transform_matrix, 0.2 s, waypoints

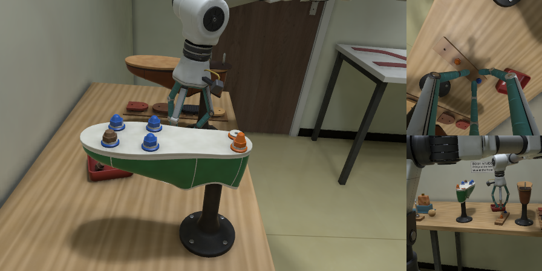R 587 -385 79, 12 -3 -99, 99 2 11, 26, tips 0 -20 200, 17 9 200, -17 10 199. Camera 663 265 477, -17 -84 -51, -98 15 9
matrix: -0.016 0.993 0.115 0.587 0.999 0.019 -0.027 -0.385 -0.029 0.115 -0.993 0.079; gripper: 0.026; thumb: 0.000 -0.020 0.200; index: 0.017 0.009 0.200; middle: -0.017 0.010 0.199

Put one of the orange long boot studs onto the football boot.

matrix: -0.009 1.000 0.029 0.548 1.000 0.009 -0.009 -0.393 -0.009 0.028 -1.000 0.077; thumb: 0.000 -0.019 0.200
